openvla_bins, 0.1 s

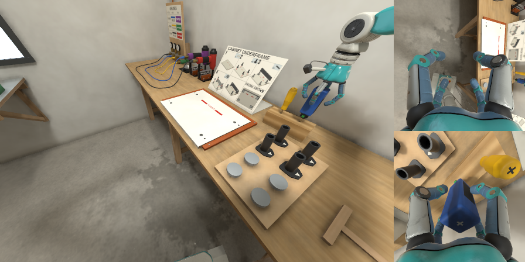R 456 -123 502, 0 74 67, 79 -41 45, 58, tips 0 -36 123, 35 0 123, 0 35 123, -35 0 122. L -372 -118 194, 9 23 97, 12 -97 22, 70, tips 0 41 123, 42 0 123, 0 -42 123, -41 0 123. Base. Head -15 42. Camera 429, 0 -74 -67

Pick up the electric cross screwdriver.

128 128 128 128 128 128 125 128 128 128 128 128 128 128 128 128 128 128 128 128 128 128 128 128 128 142 128 128 128 128 128 128 128 128 128 128 128 128 128 128 128 128 128
